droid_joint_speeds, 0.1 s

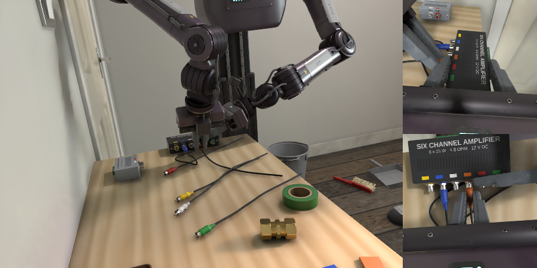R joints 87 38 -123 83 -74 20 133, 391 -262 26, -43 0 -90, 1 100 0, 9. L joints 25 12 -72 83 -27 -1 -160, 330 -241 36, 1 -93 -36, -100 0 -1, 60. Torso joints 770. Camera 1155 -405 317, -93 18 -32, 23 97 -11

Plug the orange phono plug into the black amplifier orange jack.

[0.00, -0.01, 0.00, -0.01, -0.01, 0.00, 0.01, 1.00, -0.01, 0.00, -0.01, 0.01, 0.00, -0.01, 0.00, 0.55, 0.000]
